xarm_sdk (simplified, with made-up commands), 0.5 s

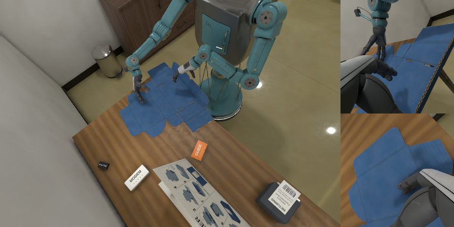R 629 -96 70, 3 98 -21, 50 -19 -85, 96, tips 15 -13 123, 21 106 124, 4 106 125. L 379 -7 81, 5 -3 -100, -83 56 -6, 96, tips 15 12 123, 21 -106 124, 4 -106 126. Base. Camera 821 547 960, -21 -43 -88, -74 66 -14
right.set_servo_cartesian([629.2, -95.9, 69.6, -103.6, -29.4, 5.1])
right.set_gripper_position(850)
right.move_thumb(15.4, -12.7, 122.8)
right.move_index(21.2, 106.0, 124.1)
right.move_middle(4.0, 106.2, 125.0)
left.set_servo_cartesian([379.3, -6.9, 81.3, -176.8, 0.2, -124.2])
left.set_gripper_position(850)
left.move_thumb(15.4, 12.3, 122.8)
left.move_index(21.2, -105.9, 124.2)
left.move_middle(3.8, -105.9, 125.5)
base.move(0.0, 0.0, 0.0)

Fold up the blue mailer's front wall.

right.set_servo_cartesian([629.1, -95.9, 69.1, -103.5, -29.3, 5.0])
right.move_thumb(15.5, -12.1, 122.9)
right.move_index(21.2, 105.6, 124.3)
right.move_middle(3.1, 107.2, 125.3)
left.set_servo_cartesian([407.4, -0.7, 107.4, -174.5, 4.9, -143.5])
left.move_thumb(15.3, 12.6, 123.4)
left.move_index(21.6, -106.2, 124.0)
left.move_middle(3.9, -106.2, 125.5)
base.move(-0.1, 0.0, 0.0)
